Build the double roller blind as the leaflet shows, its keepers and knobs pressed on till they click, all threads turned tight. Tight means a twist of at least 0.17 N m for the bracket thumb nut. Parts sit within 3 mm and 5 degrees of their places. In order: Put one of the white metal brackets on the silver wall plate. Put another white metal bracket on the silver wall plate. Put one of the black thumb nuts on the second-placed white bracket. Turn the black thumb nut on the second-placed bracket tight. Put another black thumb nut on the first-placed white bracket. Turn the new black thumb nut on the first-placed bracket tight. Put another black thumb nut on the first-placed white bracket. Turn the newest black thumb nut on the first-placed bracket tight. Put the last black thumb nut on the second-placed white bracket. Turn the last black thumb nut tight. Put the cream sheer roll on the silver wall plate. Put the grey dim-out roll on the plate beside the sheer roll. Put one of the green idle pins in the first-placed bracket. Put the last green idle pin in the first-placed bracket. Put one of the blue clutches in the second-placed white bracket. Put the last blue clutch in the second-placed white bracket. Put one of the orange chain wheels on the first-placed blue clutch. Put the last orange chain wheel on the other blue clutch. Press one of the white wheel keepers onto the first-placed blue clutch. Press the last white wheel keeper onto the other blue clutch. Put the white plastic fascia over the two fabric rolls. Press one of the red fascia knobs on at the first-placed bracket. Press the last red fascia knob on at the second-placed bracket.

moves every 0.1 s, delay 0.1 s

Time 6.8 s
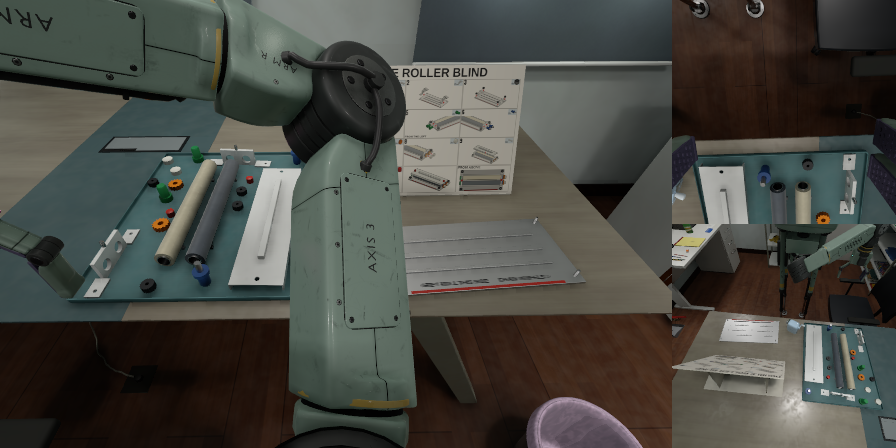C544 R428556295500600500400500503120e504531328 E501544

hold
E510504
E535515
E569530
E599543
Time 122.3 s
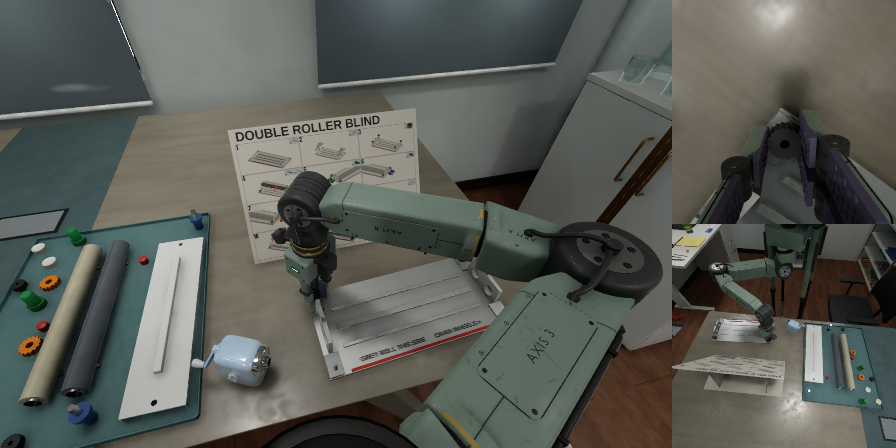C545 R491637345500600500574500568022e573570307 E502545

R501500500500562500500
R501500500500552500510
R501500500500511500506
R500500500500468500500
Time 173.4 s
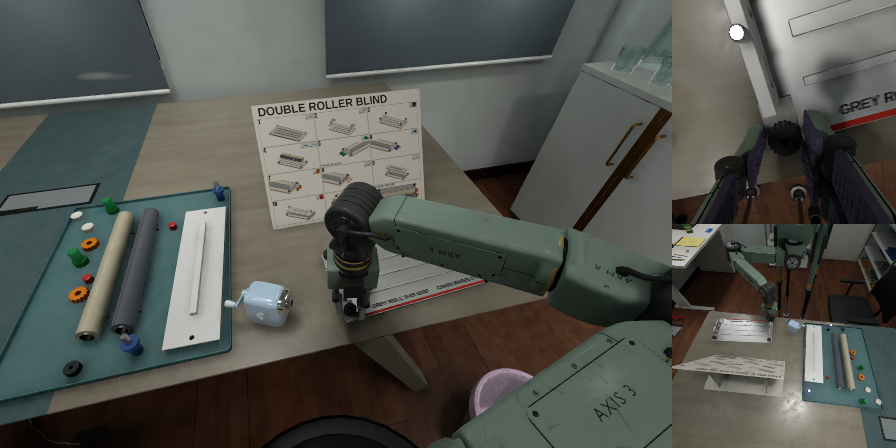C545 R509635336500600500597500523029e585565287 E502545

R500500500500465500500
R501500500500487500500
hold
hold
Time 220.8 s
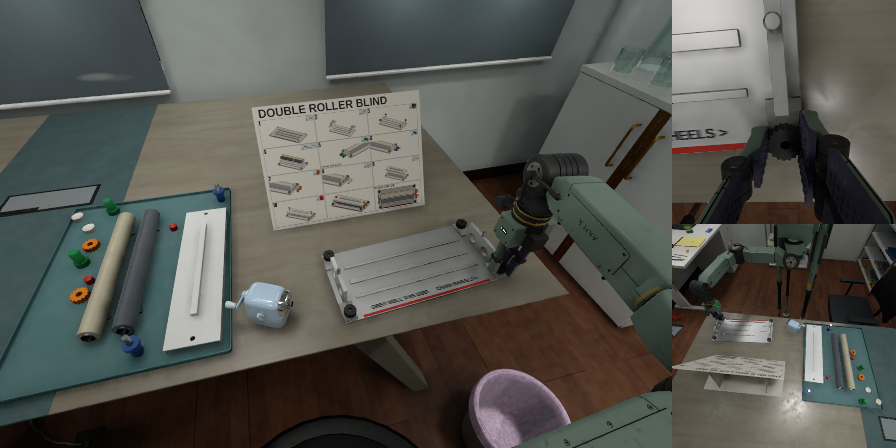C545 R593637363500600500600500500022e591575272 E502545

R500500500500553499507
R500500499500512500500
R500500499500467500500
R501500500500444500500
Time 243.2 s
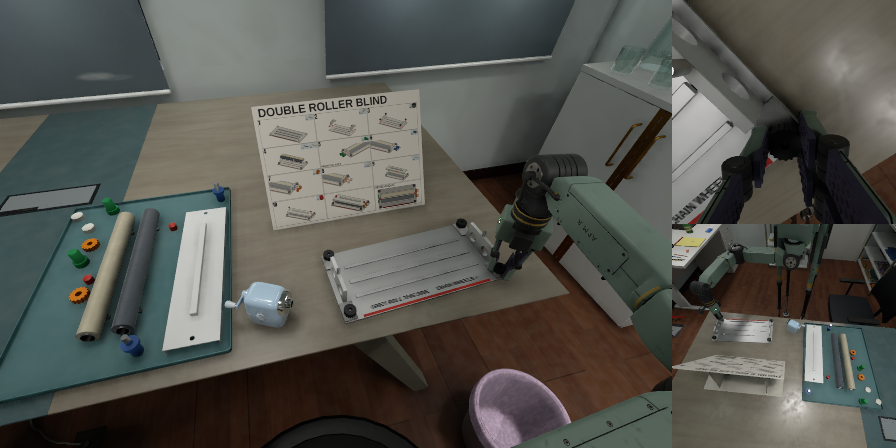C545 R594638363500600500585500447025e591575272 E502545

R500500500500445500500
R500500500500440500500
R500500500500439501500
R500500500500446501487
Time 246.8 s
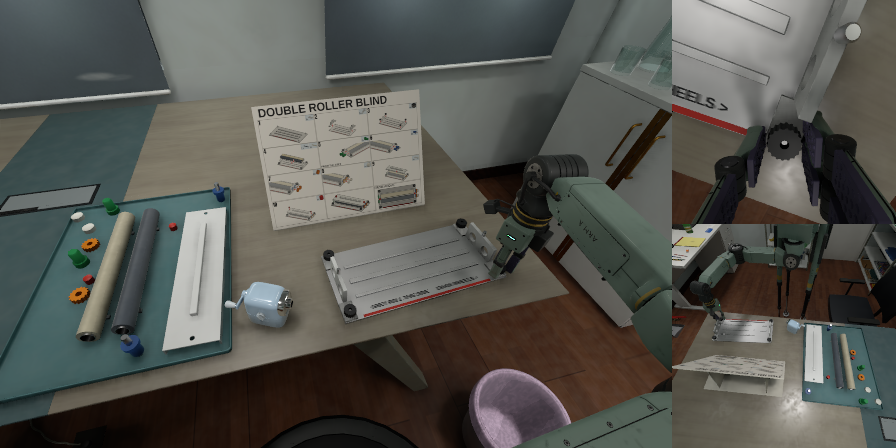C545 R594638363500600500579500561028e591575272 E502545

hold
R500500500500504500487
R500500500500525500500
R500500500500547500500
R500500500500558500500
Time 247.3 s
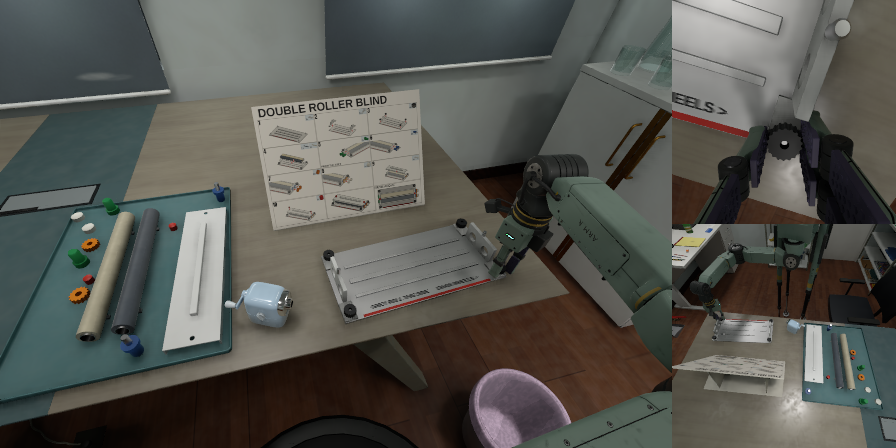C545 R594638363500600500591500541022e591575272 E502545

R500500500500561500500
R500500500500561499500
R500500500500552500510e501503501
R500500500500511500507
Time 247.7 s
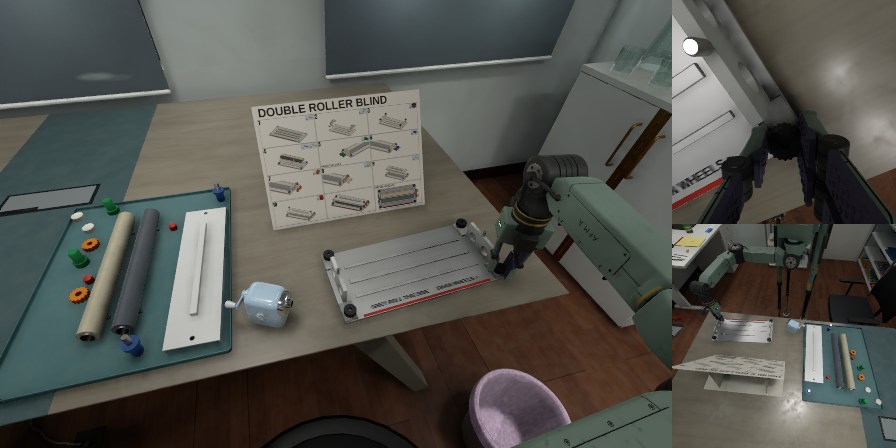C545 R593638363500600500590500457021e591575272 E502545

R500499499500467500500
R500499500500444500500
R500500500499440500500
R500501500500440500500
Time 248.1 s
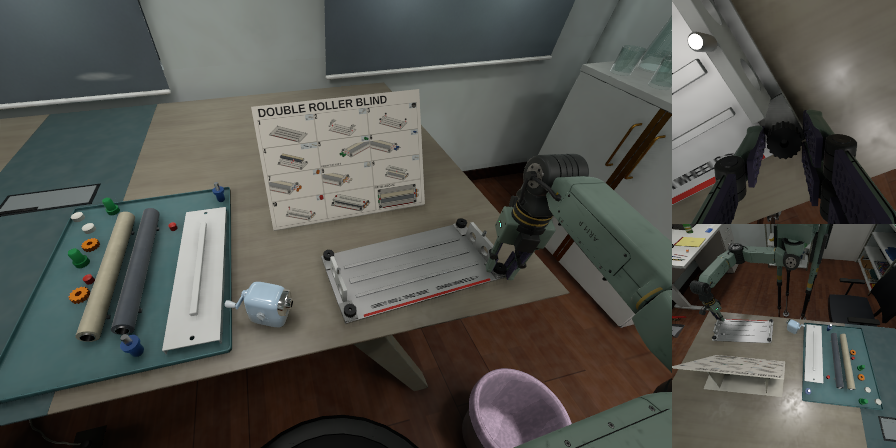C545 R594637363500600500600500501029e591574272 E502545

R500500500500448500487
R500500500500488500500
R500500500500533500500
R500500500500556500500
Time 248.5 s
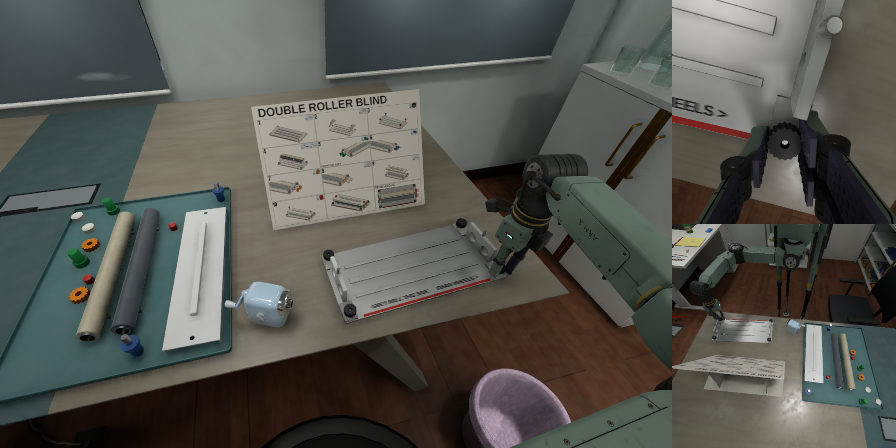C545 R593637363500600500591500541022e591574272 E502545

R500500500500561500500e500502501
R500500500500561500500
R500500500500490500490
hold
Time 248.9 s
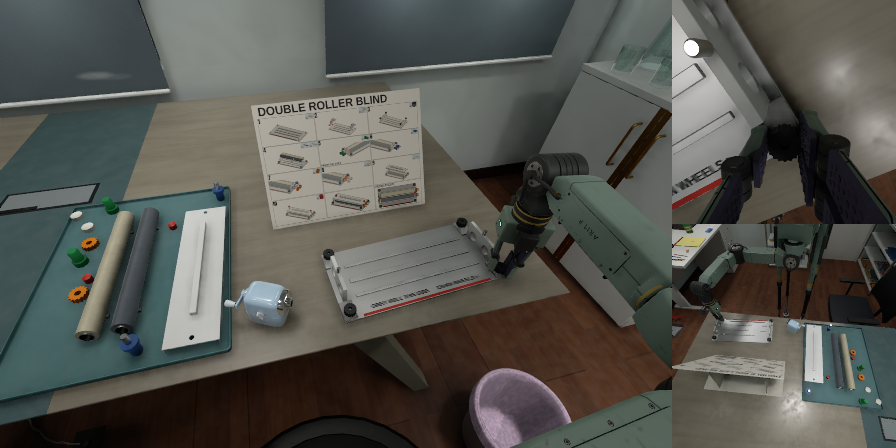C545 R594637363500600500593500464022e591574272 E502545

hold
hold
hold
R500500500500500500510
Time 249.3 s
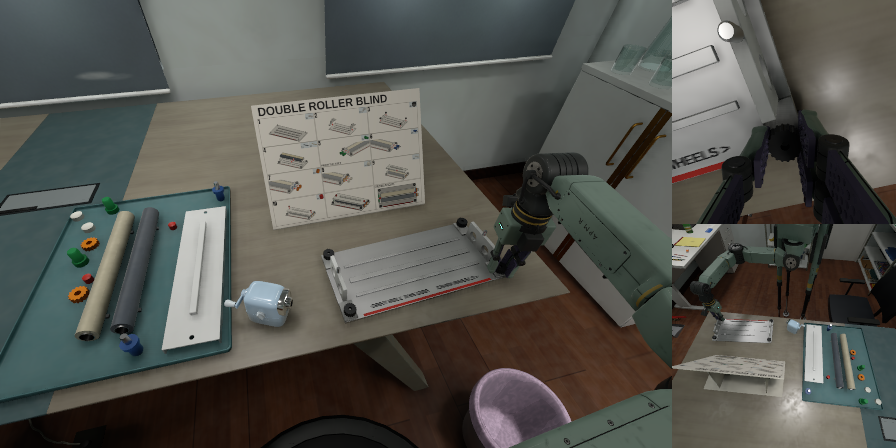C545 R593637363500600500600500497021e591574272 E502545

R500500500500500500507
hold
hold
R500499500500496500500
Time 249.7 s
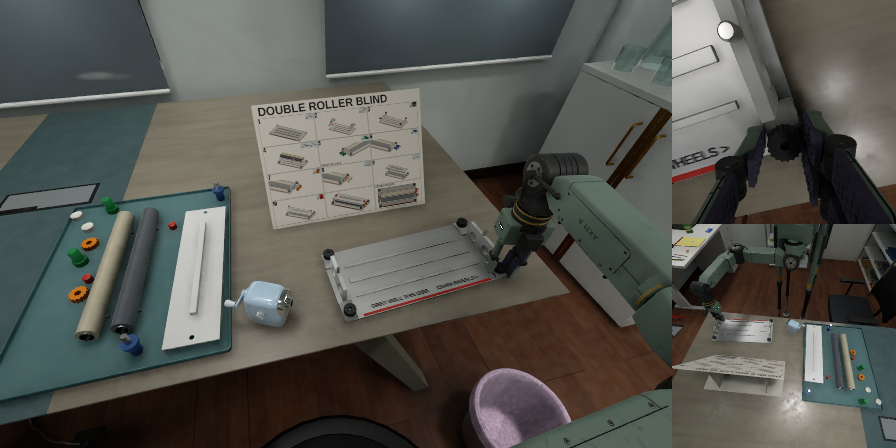C545 R593637363500600500600500497028e591574272 E502545

R500499500500478500500
R500499500500462500479
R500499500500470500500
hold
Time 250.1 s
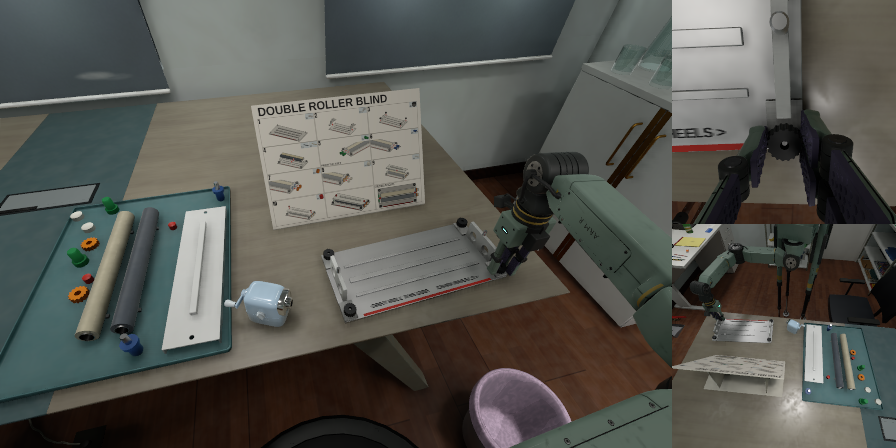C545 R593637363500600500594500534022e591573272 E502545

R500499500500498500500
hold
hold
R500499500501502500500
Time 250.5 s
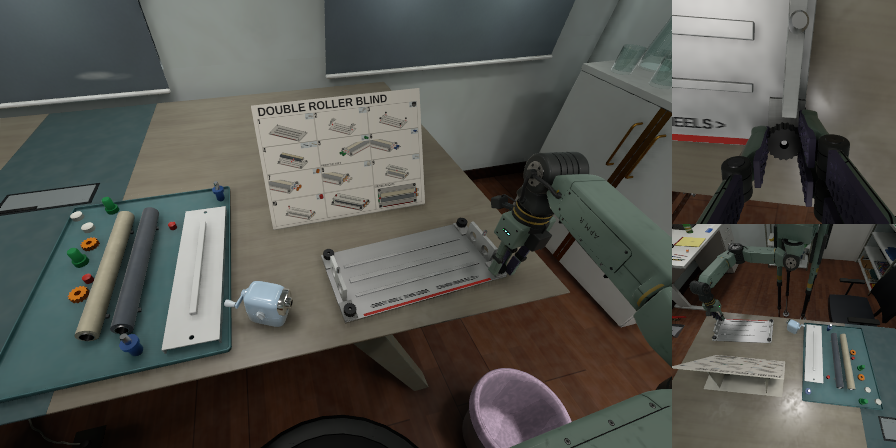C545 R594637363500600500593500536021e591573272 E502545

R500499500501511500500
R500499500500520500500
R500499500500519500500
R500500500500494500500
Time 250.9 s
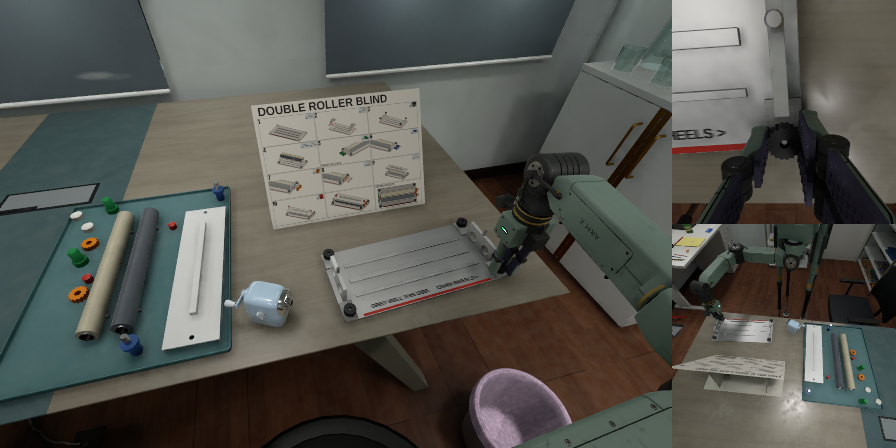C545 R593637362500600500599500517022e591573272 E502545

hold
hold
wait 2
R500500500500500500510
R500500500500500500508
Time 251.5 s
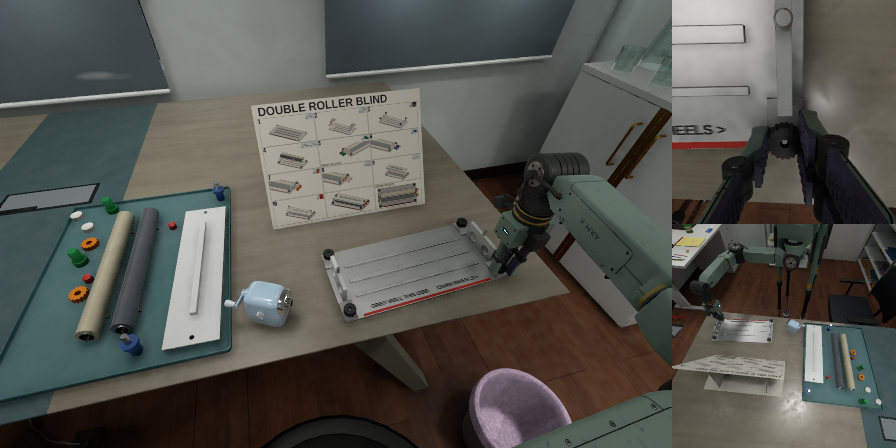C545 R593637362500600500596500528021e591573272 E502545

hold
hold
hold
hold
R500500500500500500478
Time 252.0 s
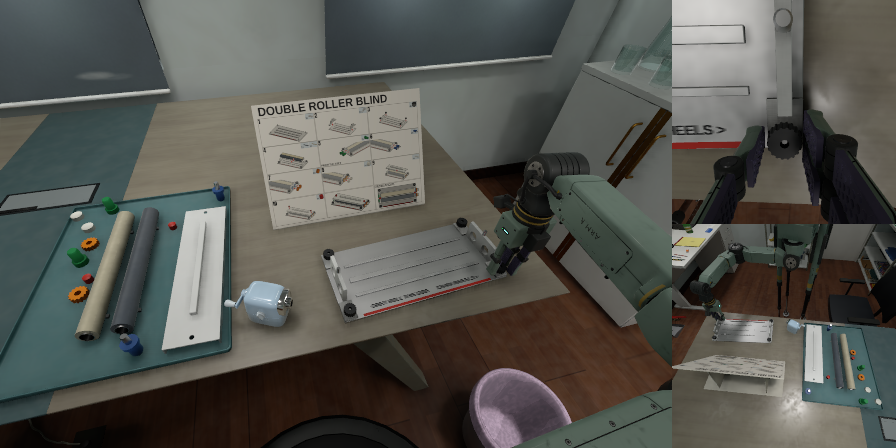C545 R594637362500600500596500528029e591573272 E502545

R500500501500502500500
R500500501500513500500
R500500501500524500500
R500500501500529500500
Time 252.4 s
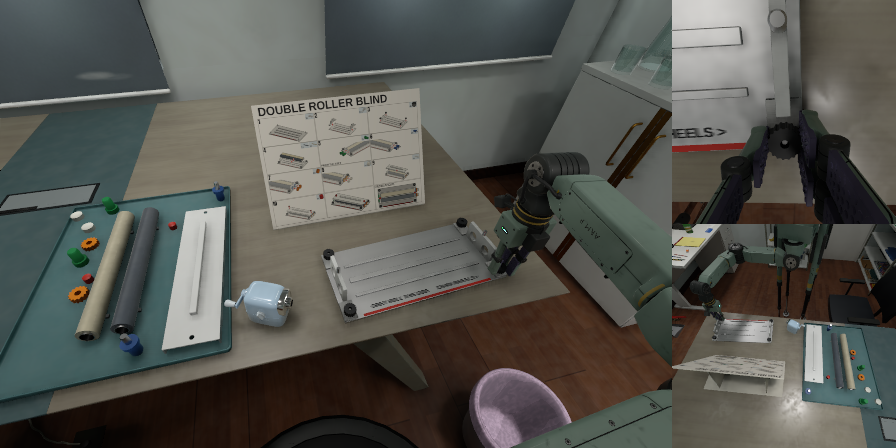C545 R593637363500600500599500515022e591573272 E502545

R501500500500530500500
R501500500500531500500
R501500500500531499500
R500500499500532499500
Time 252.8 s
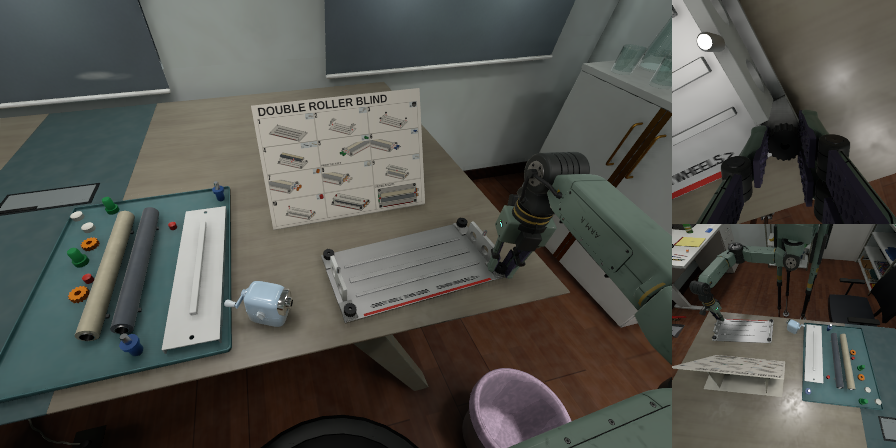C545 R594637363499600500596501472022e591573272 E502545

R500500499500529500500
R500500500500518500500
R500500500500507500500
hold
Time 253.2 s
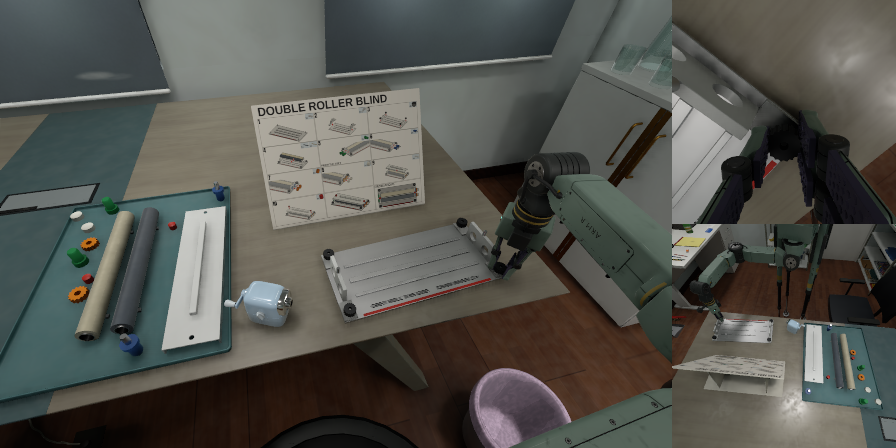C545 R594637363500600500583500444021e591572272 E502545

hold
R499500500500501500510
R499500500500501500508
hold
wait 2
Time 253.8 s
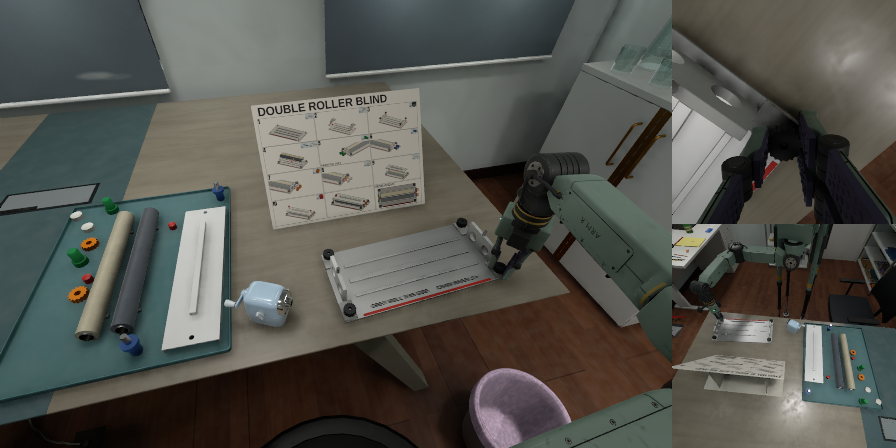C545 R594637363500600500582500443022e591572272 E502545

hold
hold
hold
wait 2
R500488500
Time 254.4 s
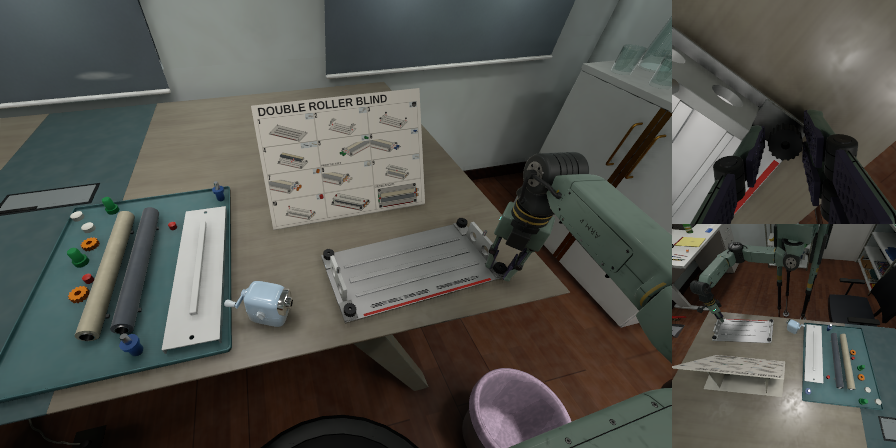C545 R593637363500600500582500443030e591572272 E502545

R499476500500500500513
R491472503500499500500
R479479508500497500500
R463488514500495500500e496497514
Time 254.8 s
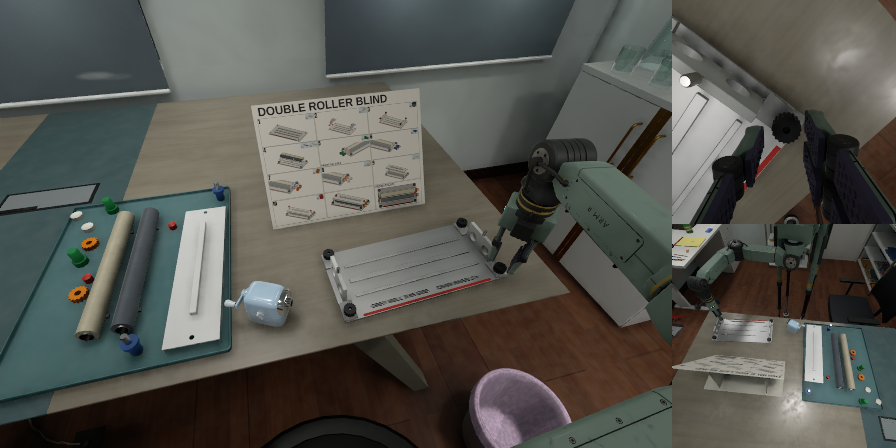C545 R591628364500600501582500443037e590567274 E502545

R452495517500494500500
R445499519500494500500
R444500518499493500500
R443499517500493500500
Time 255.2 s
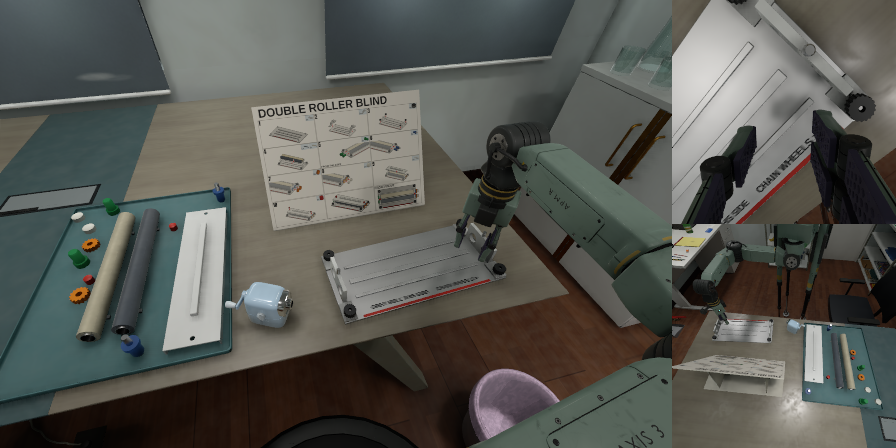C545 R570627371500600500587500451043e587568283 E502545

R443498516500493500500
R444498514500494501500
R443499513500493501500
R442499512500493500500
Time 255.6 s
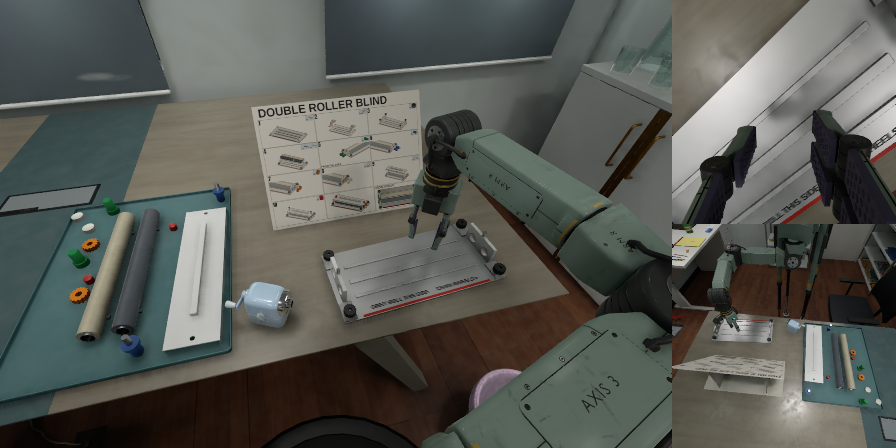C545 R546626377500600500591500459043e581567296 E502545

R441499511500494500500
R440499510500494501500
R442499508500493501500e476504530
R443499507500493500500
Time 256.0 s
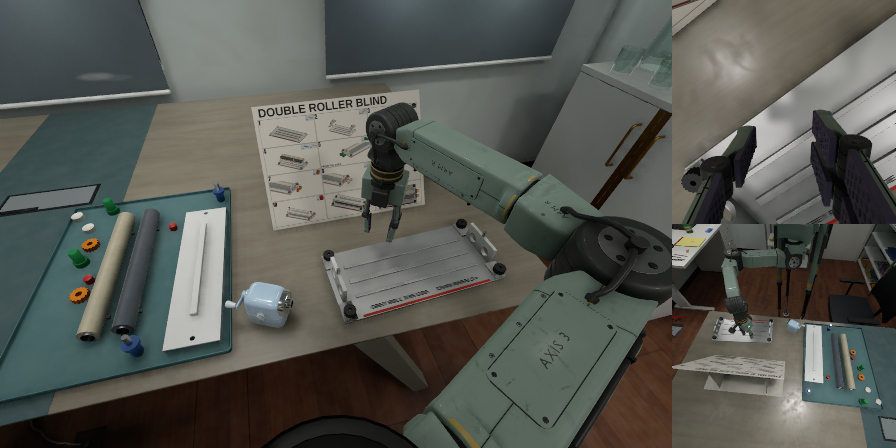C545 R521625382500600500595500468043e571566309 E502545

R441499506500494500500
R443498504501494501500
R441498502501493501500
R441499502500494500500
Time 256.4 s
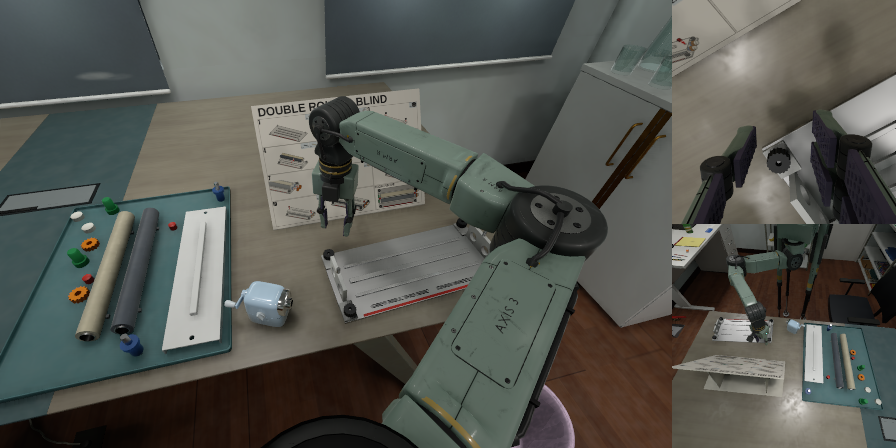C545 R497624384500600500598500478043e558565321 E502545

R441499501500494500500
R441499499500494500500
R442498498501494501500
R440499496501493501500
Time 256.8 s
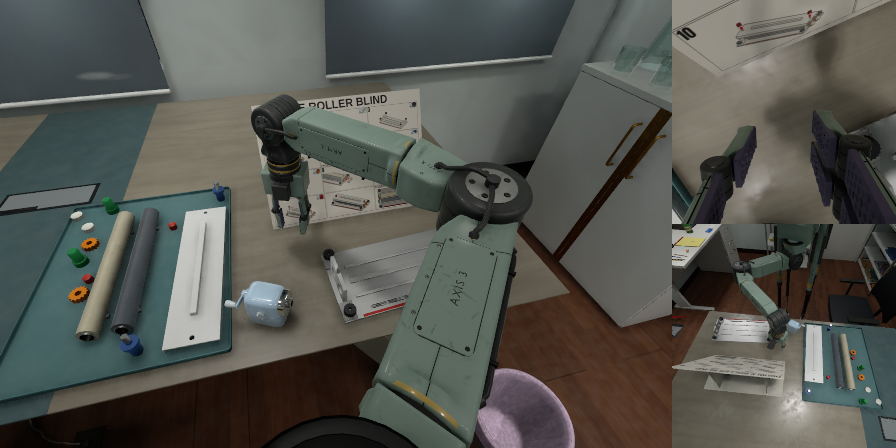C545 R471624384501600500599499487043e541564331 E502545

R442499495500493500500
R440499494500494500500
R441498493500494501500
R442499491501494501500
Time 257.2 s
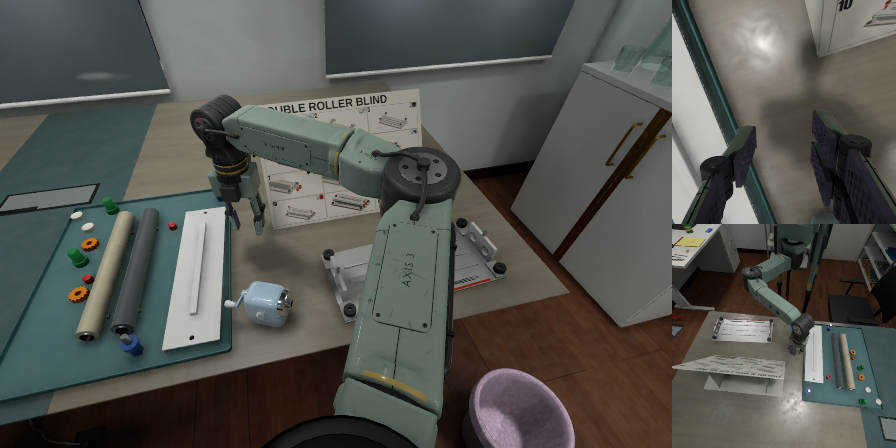C545 R447623382501600500600499496043e522564338 E502545

R442499489501494500500e453504507
R442499488500494500500
R443499487500493501500
R444498487501493501500
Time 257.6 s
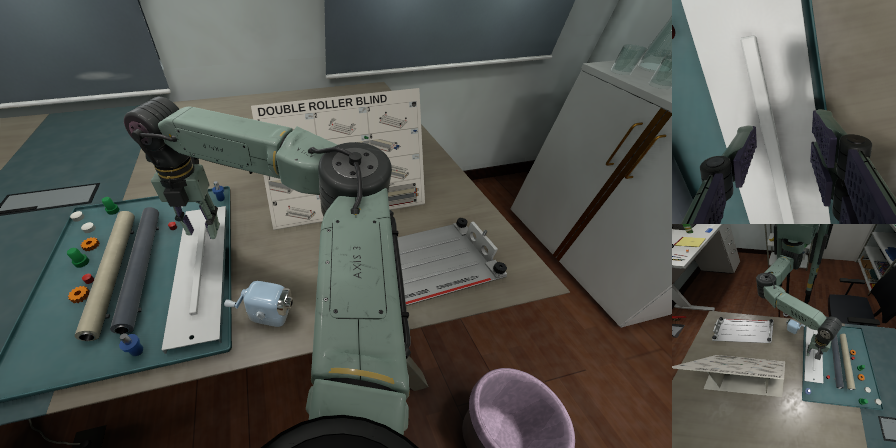C545 R422623377501600499600499505043e501565340 E502545

R443499485501494501500
R443499483500494500500
R445499482500494500500
R446498482501494501500
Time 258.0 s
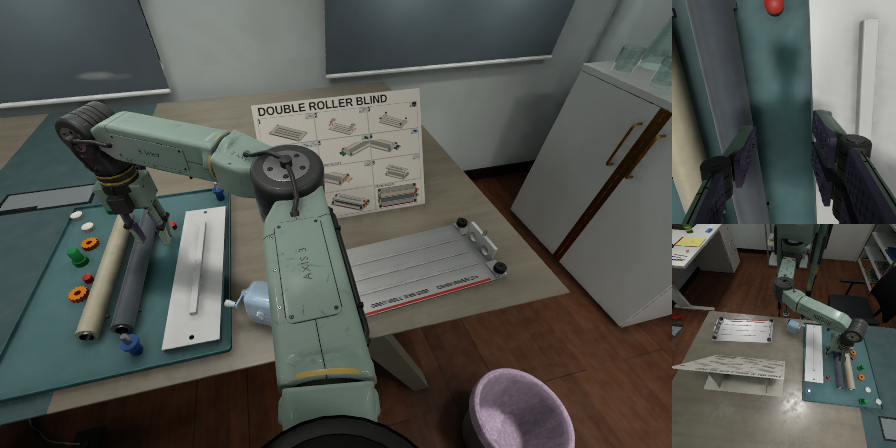C545 R398622371501600499599499515043e478565337 E502545

R449499483501494501500
R460499486501495500500
R474500491501497500500
R488499497
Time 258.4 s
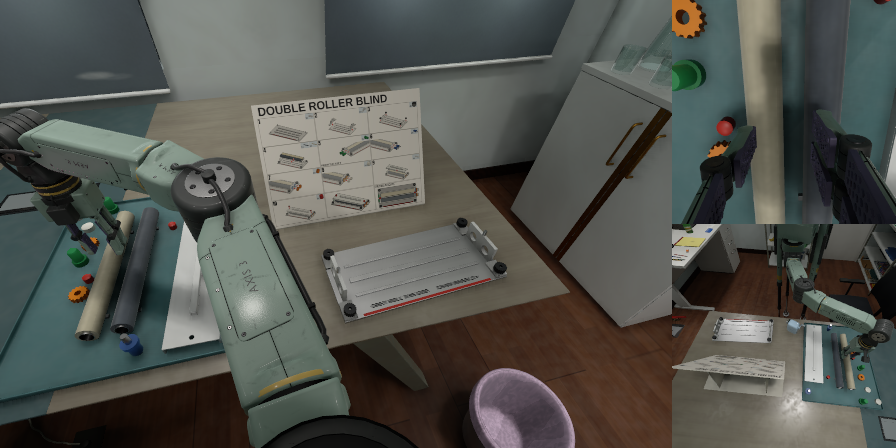C545 R379622364501600500597499522043e461565330 E502545

hold
R500500500
hold
R500502500
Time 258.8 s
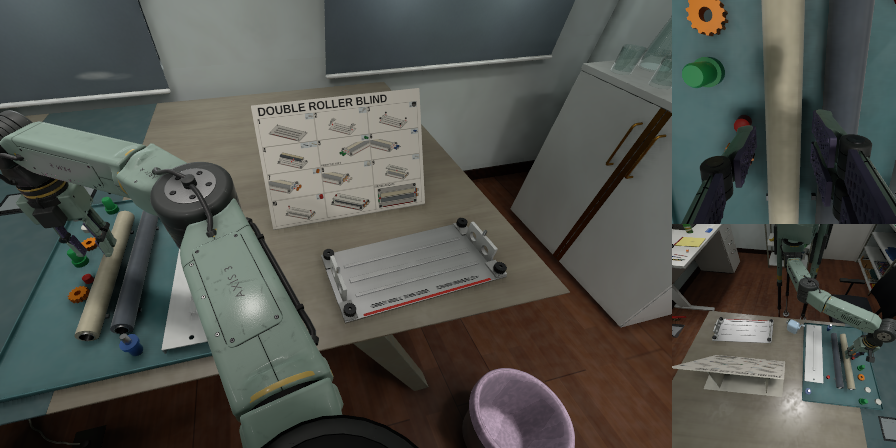C545 R377622364501600500597499523043e460565329 E502545

R499510501500500498500
R499519501501500495500
R499522500501499495500
R500519500501500497500
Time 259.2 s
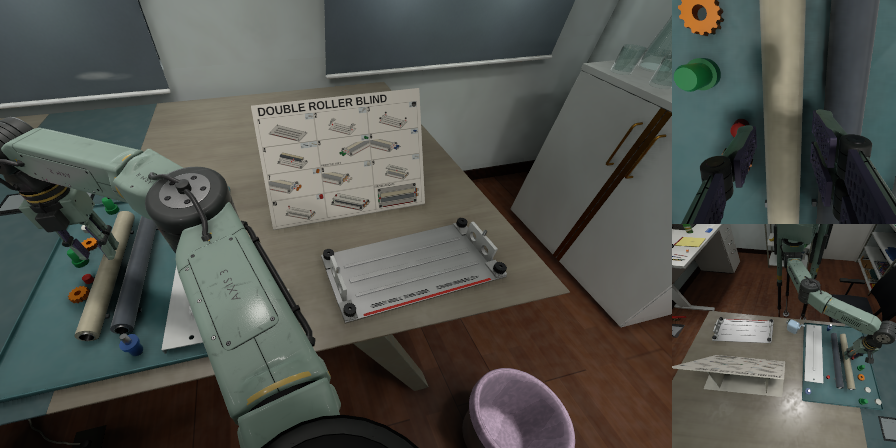C545 R377627364505600501597495523043e457568327 E502545

R501517501
R501515501
R500515500
R500513500
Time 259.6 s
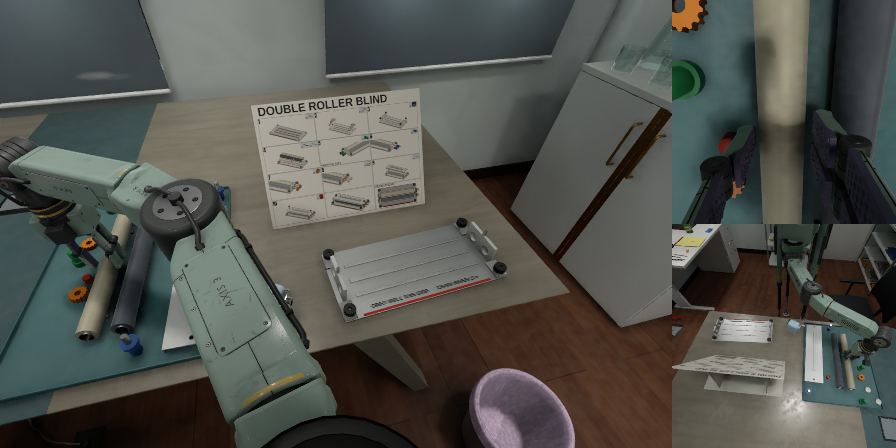C545 R377634364506600502597493523043e456571327 E502545

R500508500
hold
hold
R500499500500500499460
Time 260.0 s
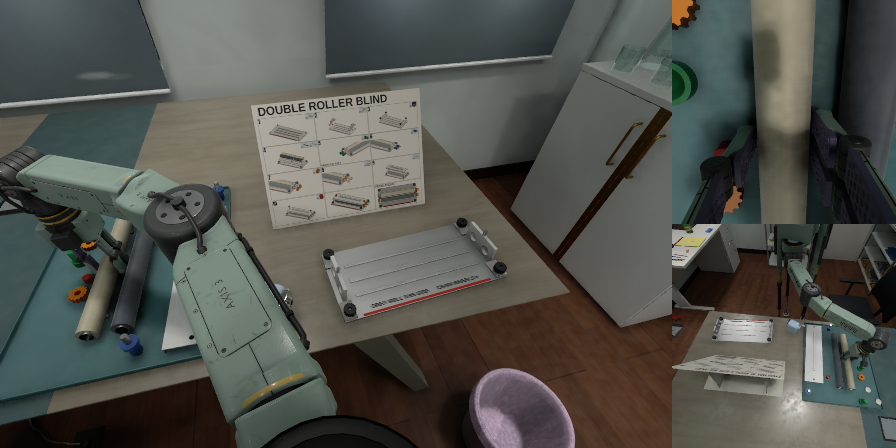C545 R377637364506600502597493523043e456572327 E502545

R500500500500500499460
R500500500500500500460
R500500500500500500462
hold
